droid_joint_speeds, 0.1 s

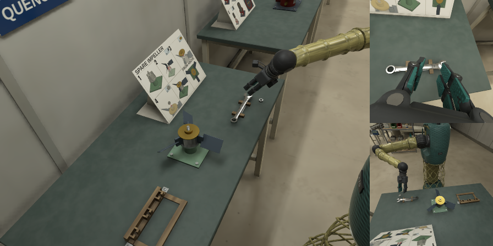R joints 141 97 32 134 48 76 72, 574 -522 133, 50 -26 -82, -46 -89 -1, 39. Torso joints 689. Camera 427 544 949, 31 -65 -69, -93 -35 -8

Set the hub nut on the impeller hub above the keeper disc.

[-0.15, 0.50, 0.11, -0.09, -0.31, -0.05, -0.23, 0.68, -0.001]
